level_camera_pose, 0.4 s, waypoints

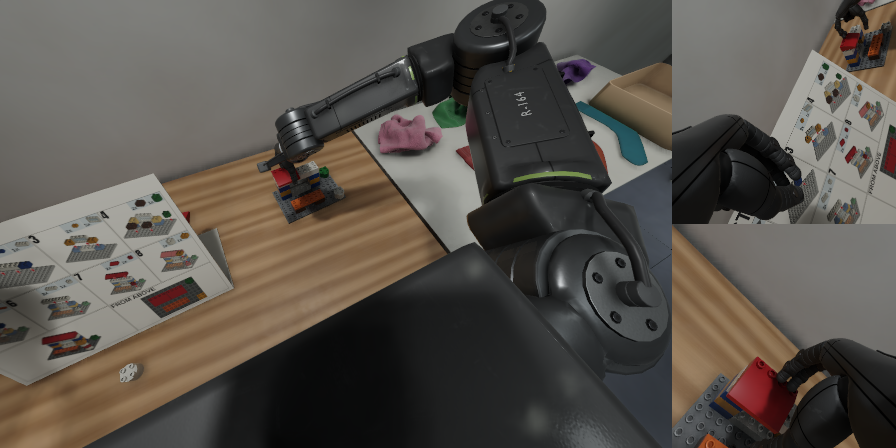R -120 434 409, 0 100 0, -48 0 88, 55, tips 13 5 105, 20 73 106, 6 73 105, -8 35 54, -18 34 48. L -487 243 56, 0 100 0, -13 0 -99, 3, tips 13 -31 105, 20 -47 106, 5 -47 106, -8 -34 56, -18 -33 51. Base. Camera 560, 0 86 51, 100 0 0
R470608352500600500452500588055t500500500i500500500m500500500r500500500l500500500 L378561264500600500487500401003t500500500i500500500m500500500r500500500l500500500 B500500500

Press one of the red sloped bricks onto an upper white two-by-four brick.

R471614351500600500452500588055t500501500r500499501l500500501 L378561264500600500487500401004i500501500r500501500
